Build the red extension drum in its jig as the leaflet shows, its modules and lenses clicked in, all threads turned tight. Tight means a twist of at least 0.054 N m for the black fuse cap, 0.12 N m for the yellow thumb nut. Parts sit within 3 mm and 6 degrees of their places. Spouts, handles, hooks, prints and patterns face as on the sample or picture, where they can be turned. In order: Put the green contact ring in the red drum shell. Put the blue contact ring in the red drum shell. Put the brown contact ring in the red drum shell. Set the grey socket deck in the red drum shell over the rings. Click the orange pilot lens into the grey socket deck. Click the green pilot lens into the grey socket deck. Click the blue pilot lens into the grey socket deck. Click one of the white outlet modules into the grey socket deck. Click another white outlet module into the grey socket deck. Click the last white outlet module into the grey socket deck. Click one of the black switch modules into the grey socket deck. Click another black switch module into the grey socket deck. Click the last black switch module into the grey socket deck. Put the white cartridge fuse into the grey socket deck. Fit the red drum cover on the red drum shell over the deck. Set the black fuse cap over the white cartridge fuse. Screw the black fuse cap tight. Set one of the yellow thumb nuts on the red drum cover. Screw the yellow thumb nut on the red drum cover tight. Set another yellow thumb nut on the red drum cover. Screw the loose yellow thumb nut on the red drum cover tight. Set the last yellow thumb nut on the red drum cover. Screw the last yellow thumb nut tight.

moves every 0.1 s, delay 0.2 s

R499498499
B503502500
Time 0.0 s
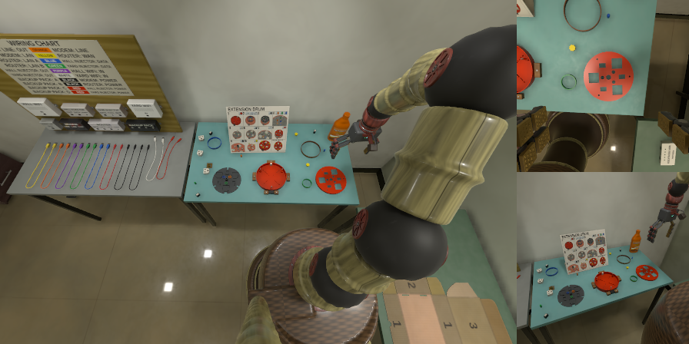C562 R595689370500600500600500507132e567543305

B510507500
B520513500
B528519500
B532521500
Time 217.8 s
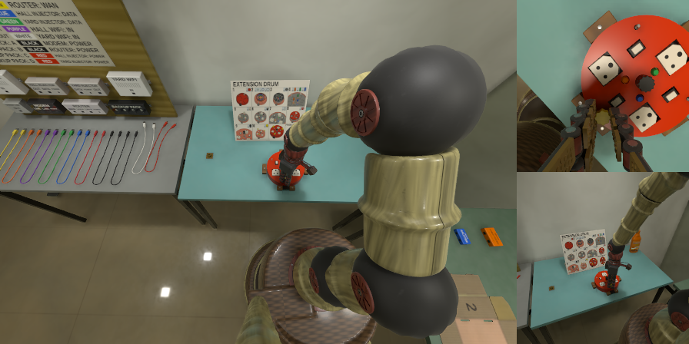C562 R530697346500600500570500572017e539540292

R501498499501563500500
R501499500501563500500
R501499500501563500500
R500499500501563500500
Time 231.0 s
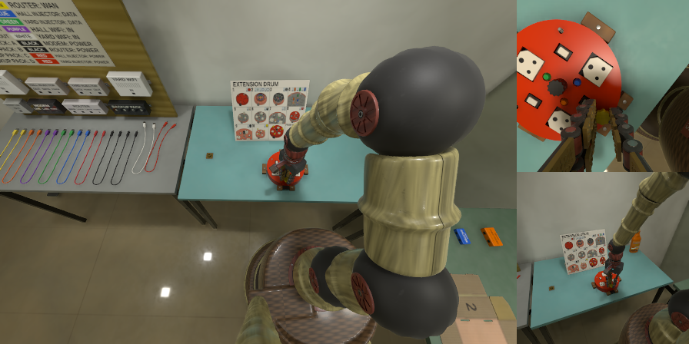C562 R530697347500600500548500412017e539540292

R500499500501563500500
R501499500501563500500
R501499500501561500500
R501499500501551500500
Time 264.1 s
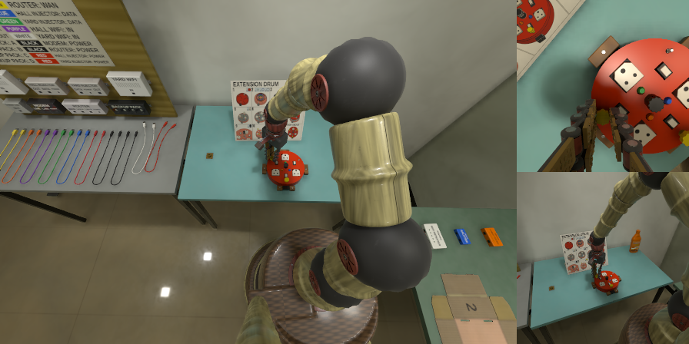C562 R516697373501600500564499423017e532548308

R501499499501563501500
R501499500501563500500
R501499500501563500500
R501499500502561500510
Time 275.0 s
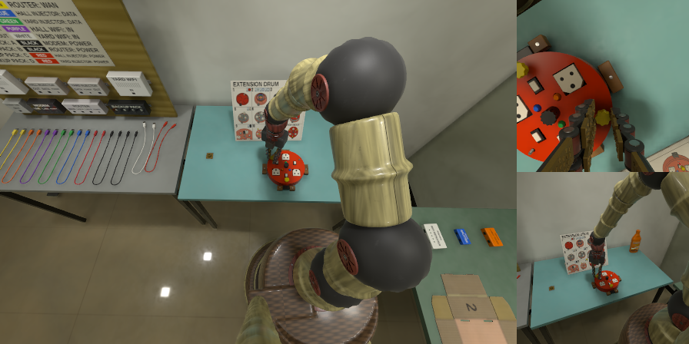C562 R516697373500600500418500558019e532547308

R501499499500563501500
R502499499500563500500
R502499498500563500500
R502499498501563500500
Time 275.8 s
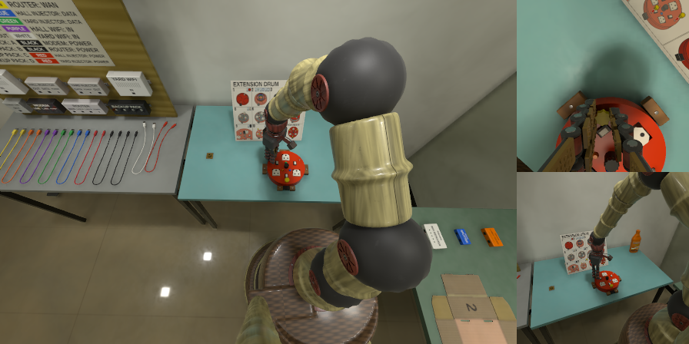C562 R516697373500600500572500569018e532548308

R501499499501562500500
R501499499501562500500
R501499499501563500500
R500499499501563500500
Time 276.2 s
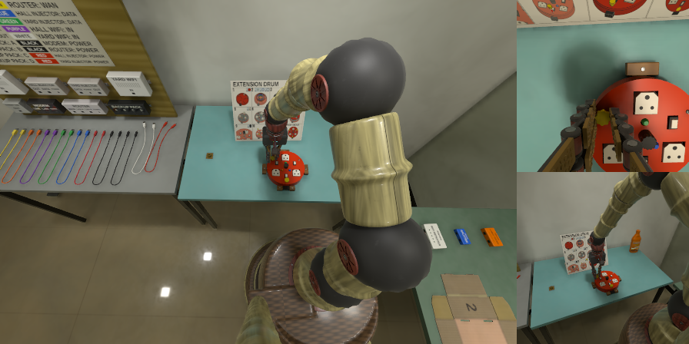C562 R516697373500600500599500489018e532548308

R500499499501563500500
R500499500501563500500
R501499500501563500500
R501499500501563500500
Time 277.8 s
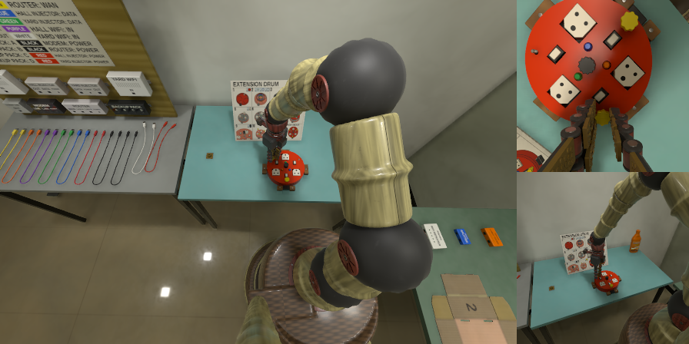C562 R516697373500600499430500428018e532548308

R500499501501520500500
R500499500501510500500
hold
hold
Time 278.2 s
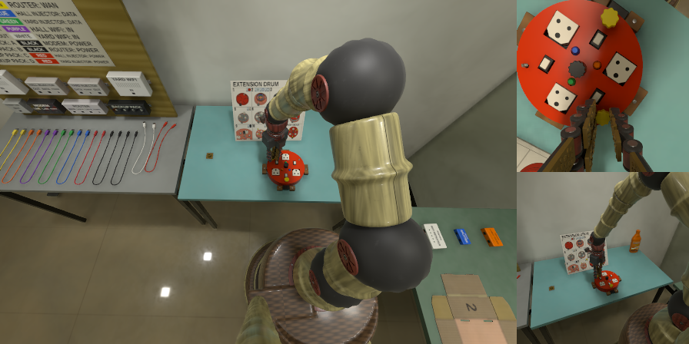C562 R516697373500600499416500445018e532548309

R501499499500500500500
hold
hold
hold
R501499499500500500510
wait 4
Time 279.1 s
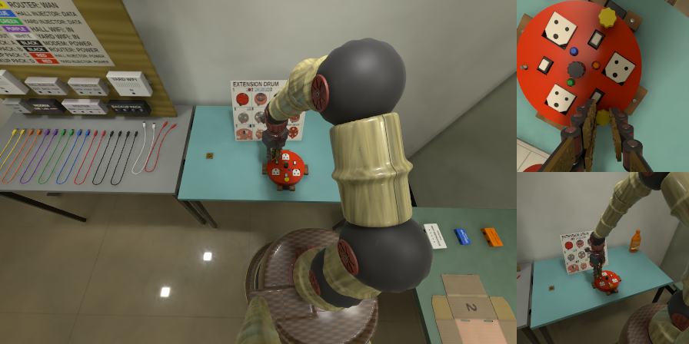C562 R516697373500600499416500446018e532548308

hold
hold
R500496500
R500493500
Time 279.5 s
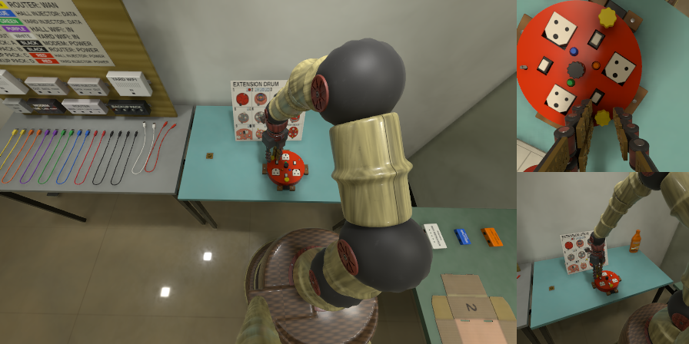C562 R517698373500600499416500446028e532548308

R501487501501500500500
R503482500
R508478502500496500500
R515476505500491500500
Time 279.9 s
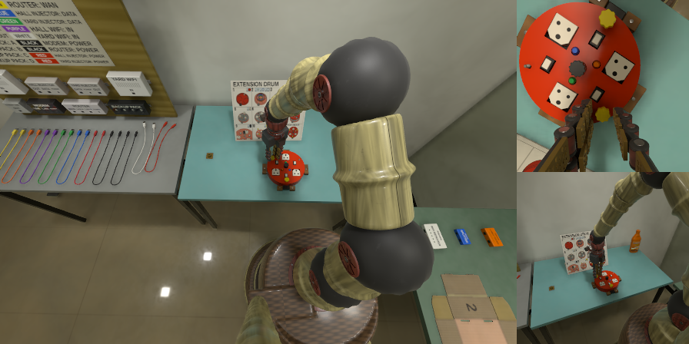C562 R517695373500600500416500446028e532547307

R523480509500484500500
R529486511500478500507
R533492513500473500500
R535495514500469500500
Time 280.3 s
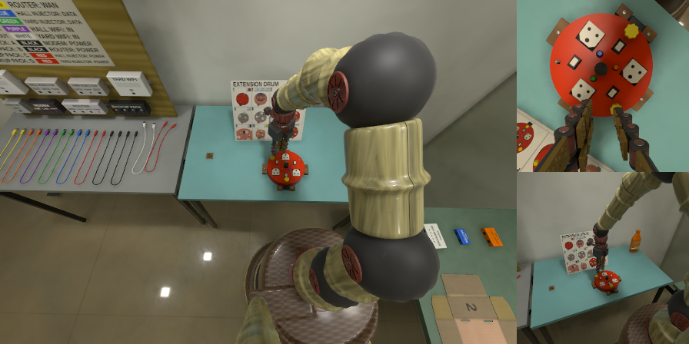C562 R523687376500600500425500433028e535543303

R535497513500465499500
R535498514500461499500
R534499515500458499500
R534500515500456500500
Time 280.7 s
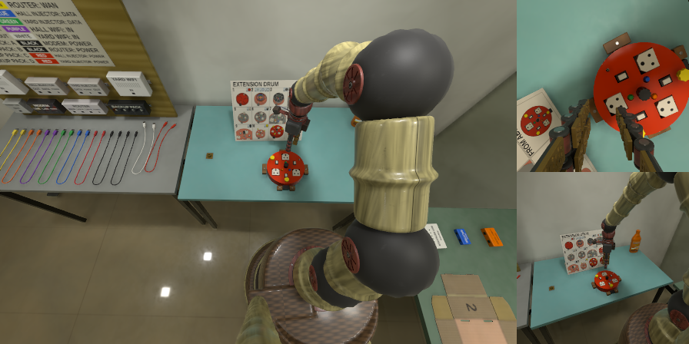C562 R537685381500600500462500408035e541544305

R533501516500455500500
R533501517500453499500
R532502519500451499500
R531502521500450499500
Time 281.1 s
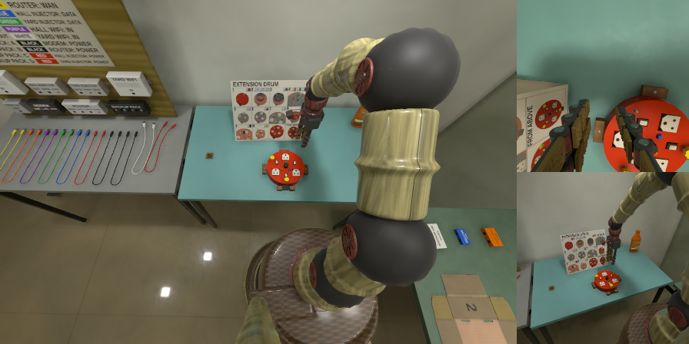C562 R550686388499600500522500403035e546546310

R529503522500449500500
R528503523500448500500
R526503525501448500500
R523503528501449499500
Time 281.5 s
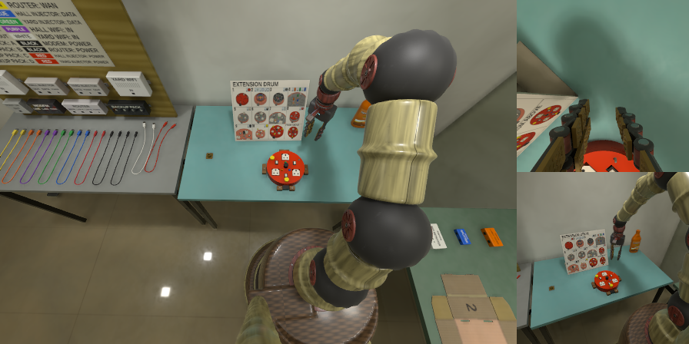C562 R562687396499600499580500440035e552550316

R520504529501449499500
R518505531500450499500
R515505532500451500500
R513505533501453500500
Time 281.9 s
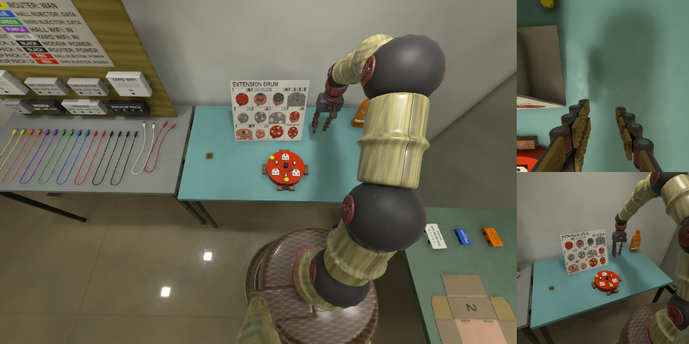C562 R571690408500600500600500508035e557556324

R509505533501455500500
R506505534501457499500
R502506535501460499500
R499506535501463500500
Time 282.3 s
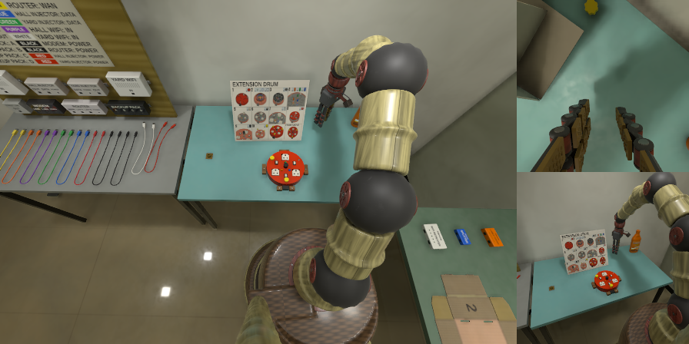C562 R576692421500600499574501567035e560565334

R495505534500466500500
R492505533501469500500
R485505530501473500500
R479505526501478500500
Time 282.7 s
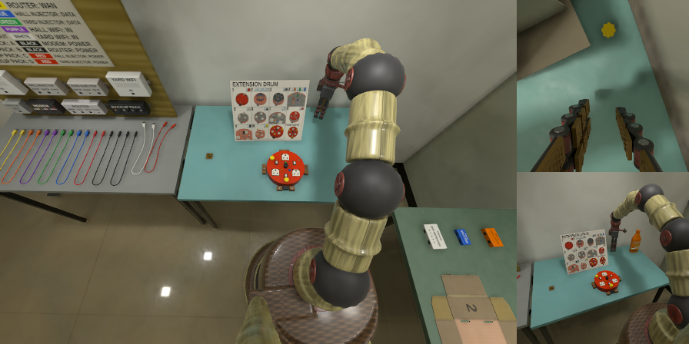C562 R576695435500600499532501595035e560576343

R472504520501486500500
R469504515
R466503509
R467502504
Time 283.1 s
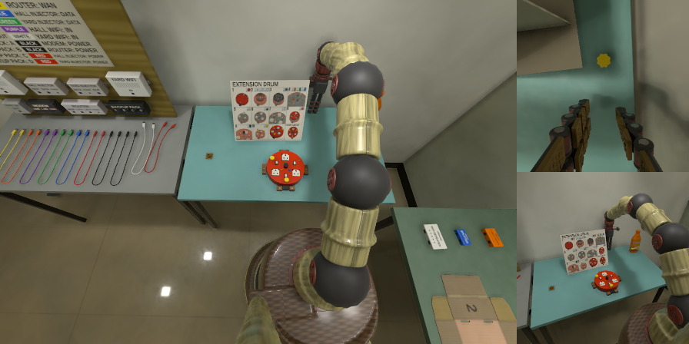C562 R568698446500600499506501600035e557585350

R470500501
R476500499
R483499499
R490499499500500500500
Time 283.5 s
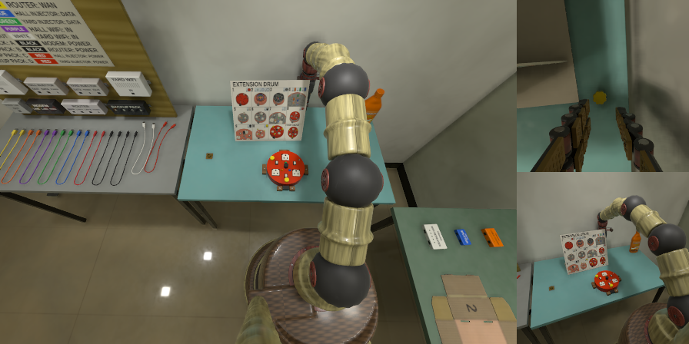C562 R555699448500600500506500600035e551588352

hold
hold
hold
R501500498500501500500
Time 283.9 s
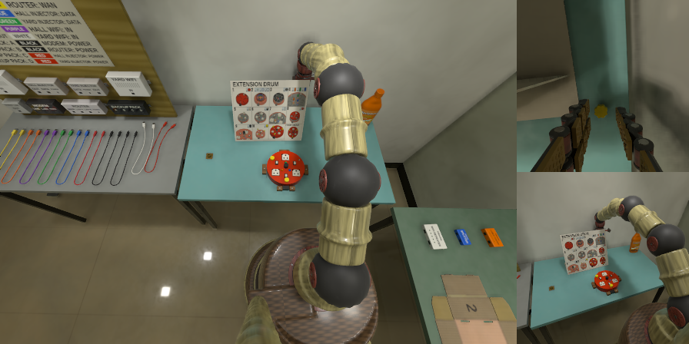C562 R551699448500600500506500600035e548588352

R502503497500503500500
R502509497
R501512498501502500500
R500511498
R500507498500500500474
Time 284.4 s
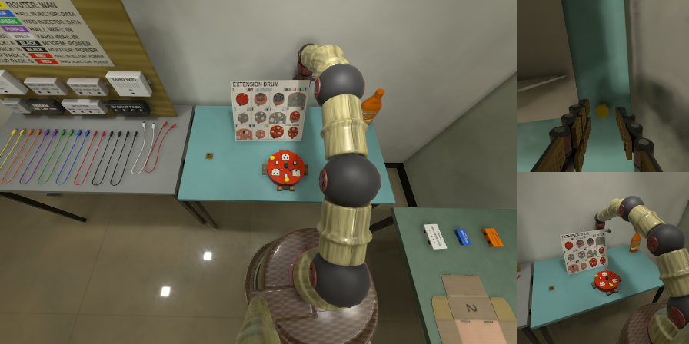C562 R552701448500600500509500600035e548588352

hold
R501500499
hold
hold
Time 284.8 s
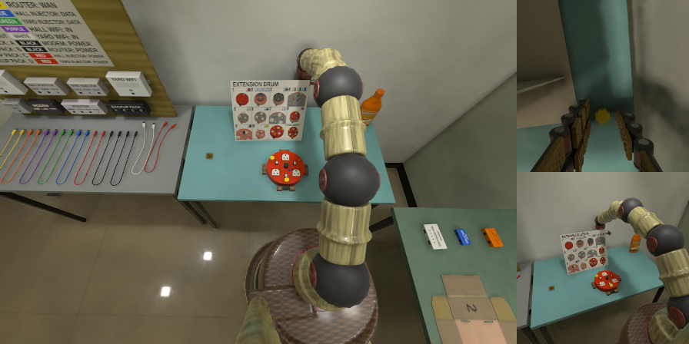C562 R552705447500600500509500600035e548590353

hold
hold
hold
hold
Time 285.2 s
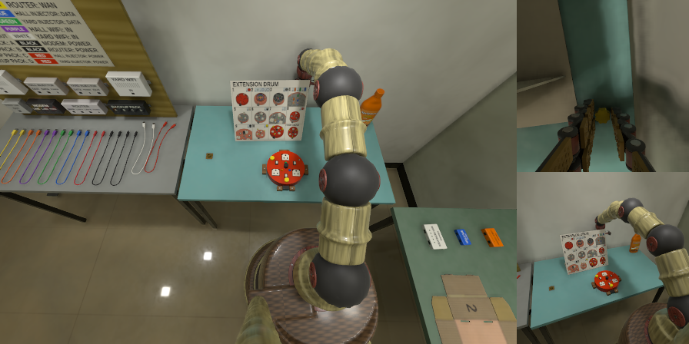C562 R552705448500600500509500600019e548590353

hold
R500498499
hold
hold
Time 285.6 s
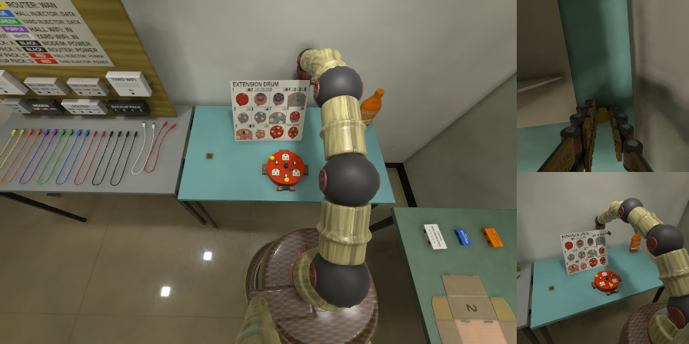C562 R552705448500600500509500600018e548590353

R500496499
R501493499
R503487499
R507483499
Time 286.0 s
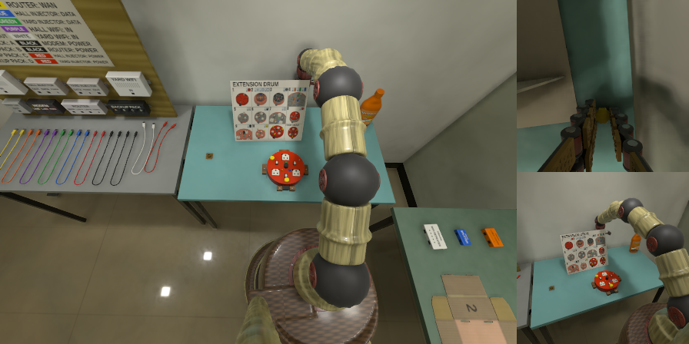C562 R552705447500600500509500600017e548590353

R515481499
R524482498
R533484496
R538487491
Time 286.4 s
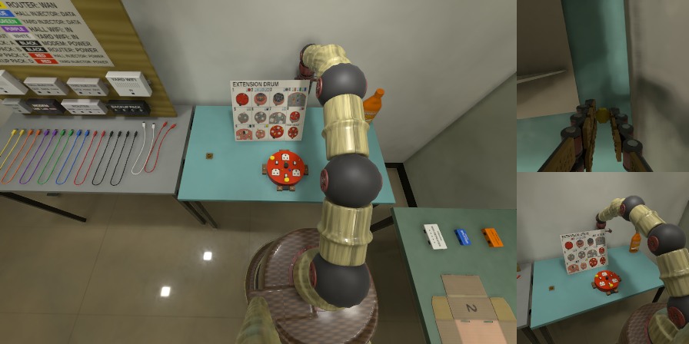C562 R555700448500600500509500600017e550587351

R539490481
R537491470
R529490458500495500500
R519489449500490500500
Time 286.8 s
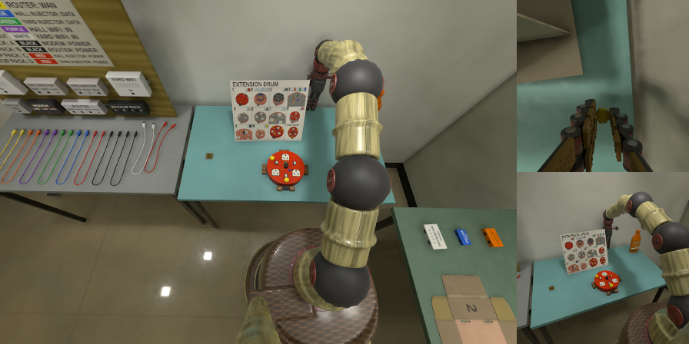C562 R568695444500600500509500600017e556583348

R507488443499482499500
R498488441499476499500
R489489441499470500500
R482489442499467500500
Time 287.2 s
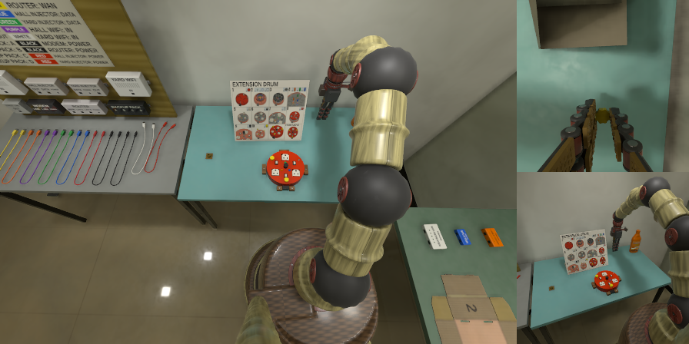C562 R577692425500600501496499600017e560568336

R476490445499465500500
R471490448498463500500
R469492451498463500500
R468493456499464500500
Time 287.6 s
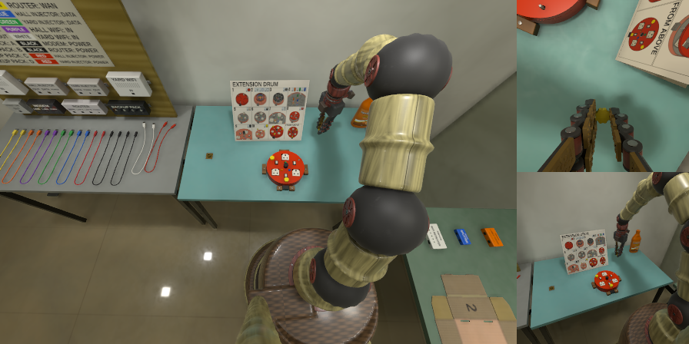C562 R570688402500600502453499588017e556553320

R469495460499467500500
R471497465499470500500
R474501470499474500500
R477504474499479501500
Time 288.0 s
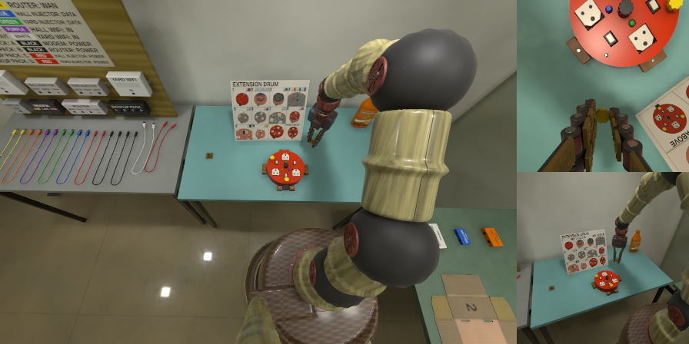C562 R558686384501600501417500555017e550545308

R482506480499488501500
R488508485
R494508491
R498505496
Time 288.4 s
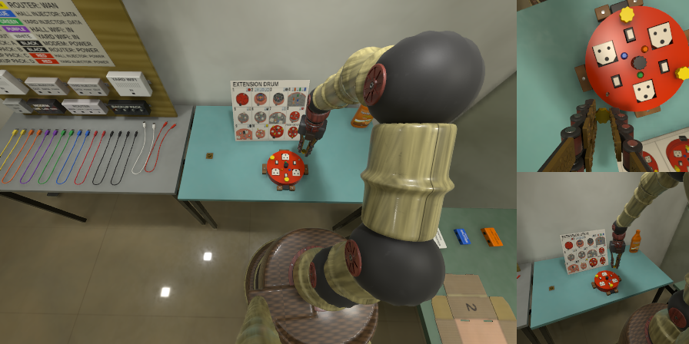C562 R548687374500600500404500529017e546542302

hold
R500499499
hold
hold
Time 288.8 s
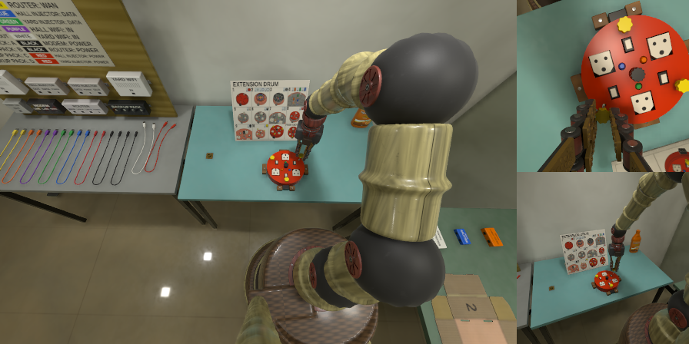C562 R546690372500600500404500529017e545543303

hold
R500500499
R500501499
R500504499
R500506499
R500508499
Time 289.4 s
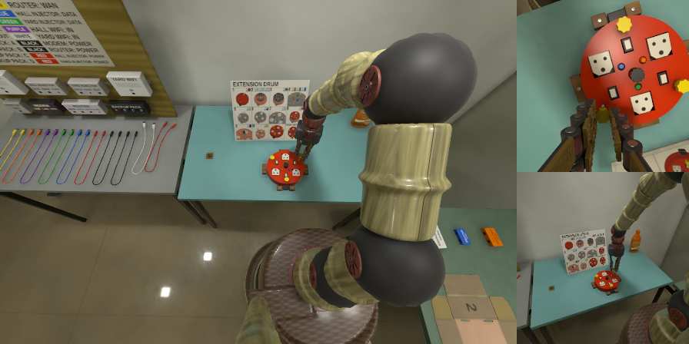C562 R546691372500600500404500529017e545543303

R500508500
R500508500501499500500
R500507499
R501504499
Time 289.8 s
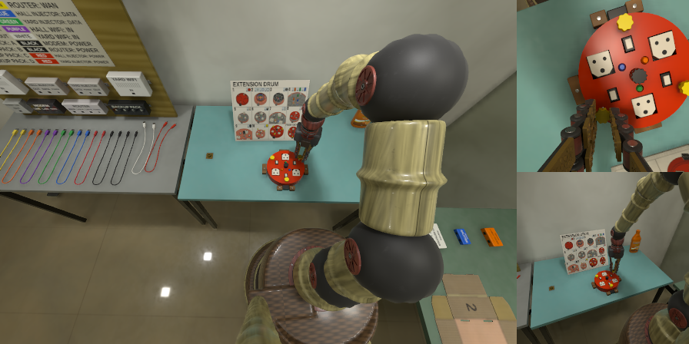C562 R546694372500600500404500529017e545545305

R501502499
hold
hold
hold
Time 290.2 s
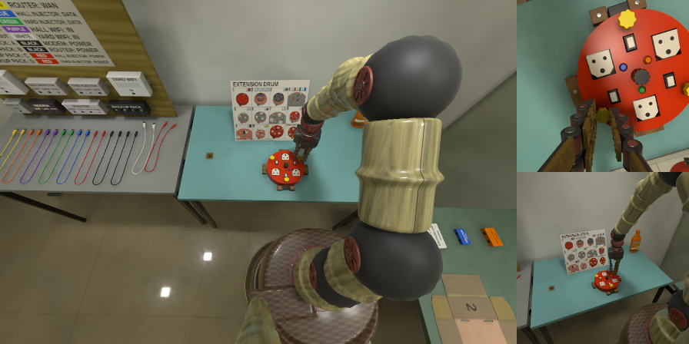C562 R546696372500600500404500528017e545546306

R501501499500524500500
R501501499500548500500
R501501499500561500500
R500501499500561500500
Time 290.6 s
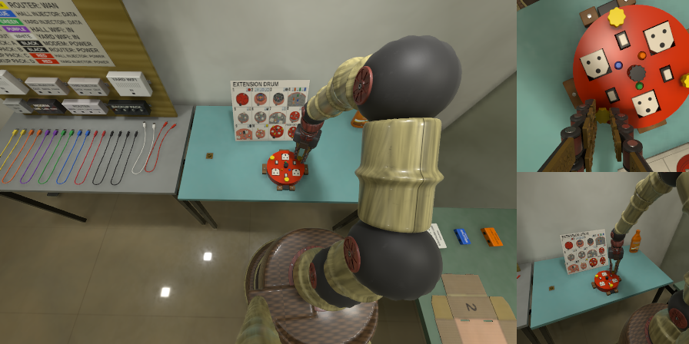C562 R546696372500600500412500547017e545546307

R500501499500561500500
R500501499501562501500
R500501499501562501500
R500501499501562500500
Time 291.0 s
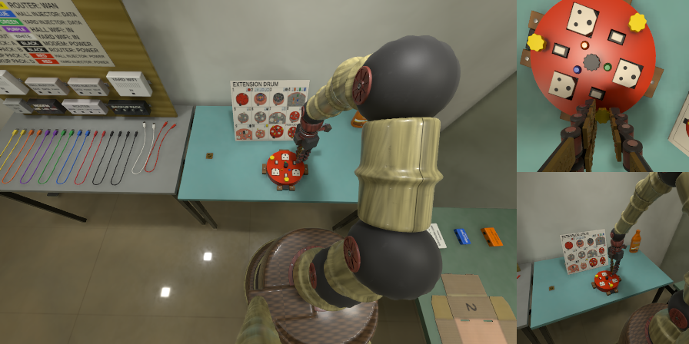C562 R546696372500600500476500597018e545546307

R500500499501561500500
R500500499501562500500
R500500499501562500500
R501500499501562500500
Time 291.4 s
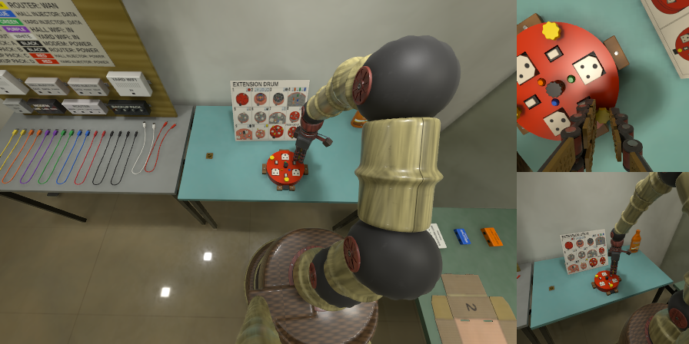C562 R546696372500600500558500582017e545546307

R501500499501561500500
R501500499501562500500
R501500499501562500500
R501500499501562500500
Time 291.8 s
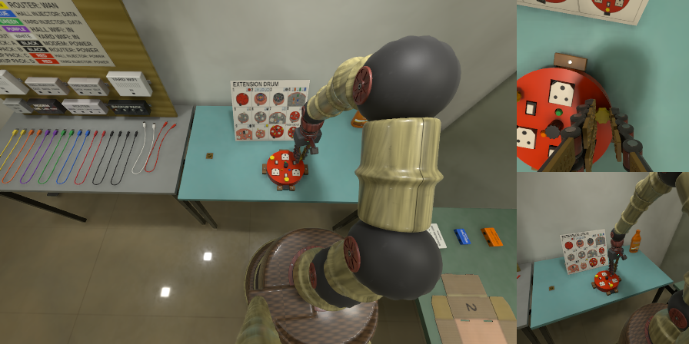C562 R546696372500600499599500511017e545546307

R501500499501561500500
R501500499501562500500
R501500499501562500500
R501500499501562500500
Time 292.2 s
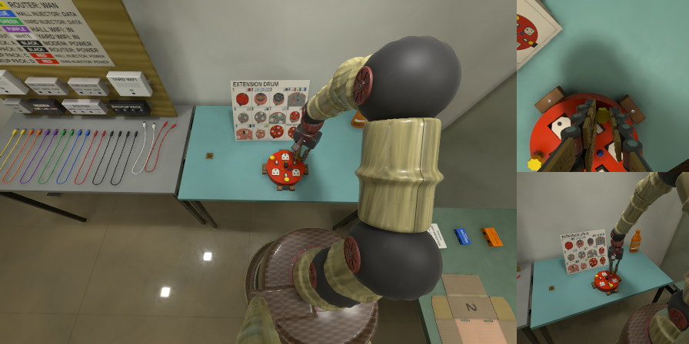C562 R546696372500600500573500432017e545546307

R501500499501561500500
R501500499501562500500
R501500499501562500500
R501499499501562500500
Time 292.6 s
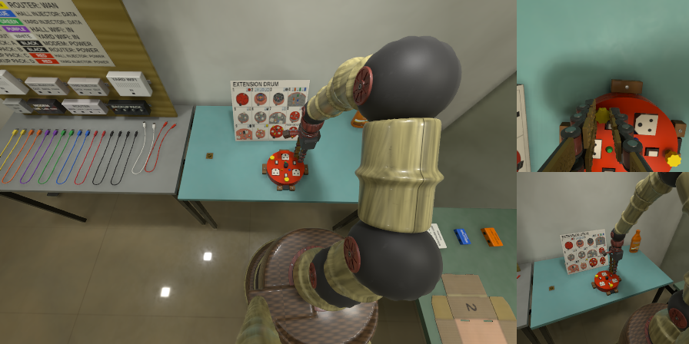C562 R546696372500600500497500400017e545546306

R501499499501562499500
R501499499500560499510
R501499499500549500500
R501499499501536500500
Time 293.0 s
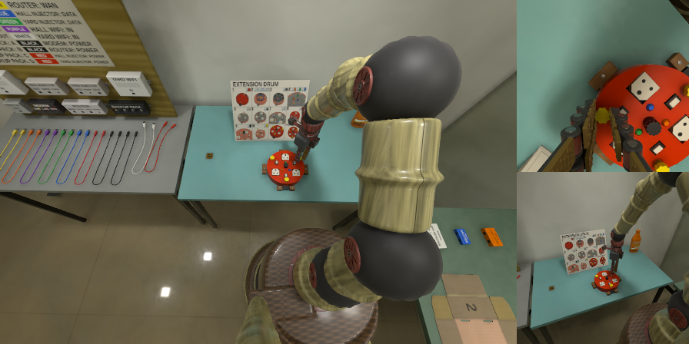C562 R546696372500600500422500437018e545546306

R501499499501520499500
hold
hold
hold
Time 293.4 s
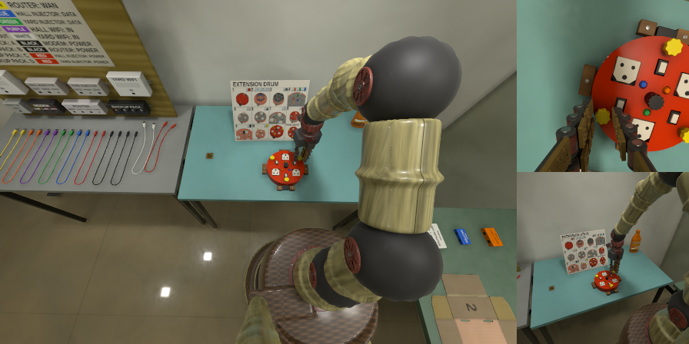C562 R546697372500600500403500477028e545546306

hold
hold
R500499499500477500500
R500499499500454500500
R501499499499441500500
